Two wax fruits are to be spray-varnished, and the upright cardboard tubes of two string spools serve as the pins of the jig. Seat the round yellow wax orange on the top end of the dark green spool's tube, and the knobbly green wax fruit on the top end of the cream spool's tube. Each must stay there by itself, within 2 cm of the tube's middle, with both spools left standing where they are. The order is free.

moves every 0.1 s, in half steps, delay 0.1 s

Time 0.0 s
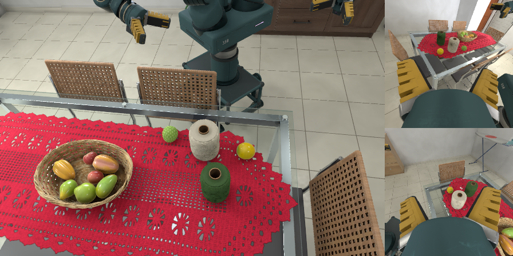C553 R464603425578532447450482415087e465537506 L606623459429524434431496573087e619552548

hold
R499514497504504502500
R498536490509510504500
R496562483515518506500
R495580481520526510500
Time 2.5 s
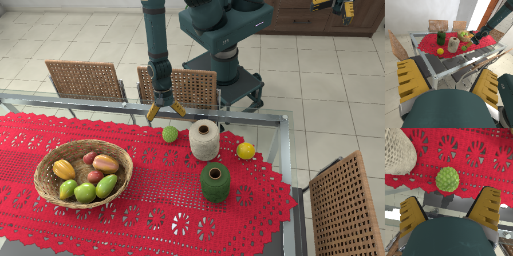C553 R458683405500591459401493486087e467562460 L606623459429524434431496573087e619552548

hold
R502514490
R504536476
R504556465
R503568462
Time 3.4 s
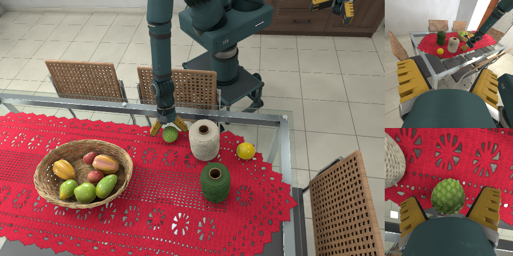C553 R458698396499591459401493485087e471576448 L606623459429524434431496573087e619552548

R498506499e494504500
R502502501500500500460e498502499
R500500500500500500460
R500498500500500500490
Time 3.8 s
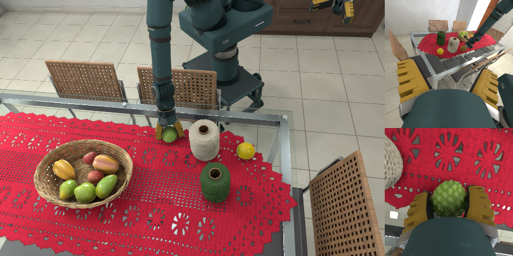C553 R458700396499591459401493485060e470578448 L606623459429524434431496573087e619552548

R500498500500500500490
R500498500500500500490
hold
hold
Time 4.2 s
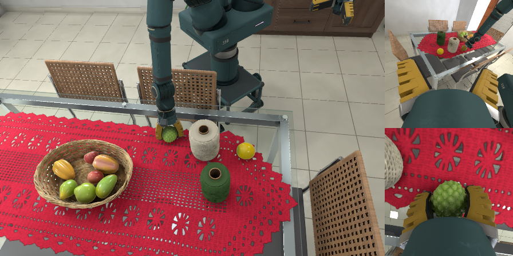C553 R458700395500591459401493485059e470578448 L606623459429524434431496573087e619552548

hold
R502480505500502500500
R506456511499504497500
R516430518499506497500
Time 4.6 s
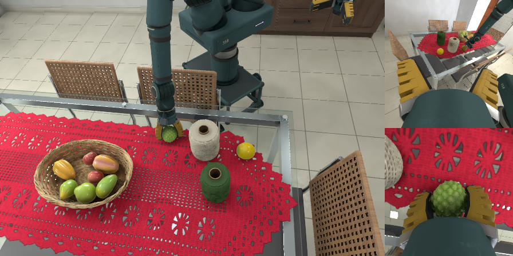C553 R458699396499591459401493486059e470577448 L606623459429524434431496573087e619552548

R525416519499506497500
R533404514499506497500
R536404507500506496500
R541404500500508496500
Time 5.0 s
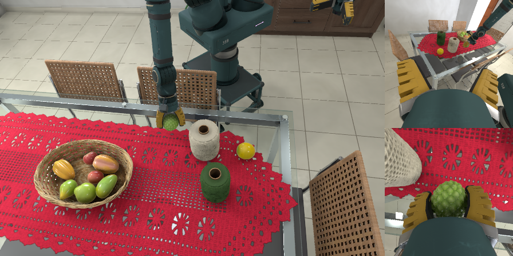C553 R463682399499591458401495490059e471563458 L606623459429524434431496573087e619552548

R545408495500508496500
R554414486500506496500
R559426477500506496500
R567450465499506497500
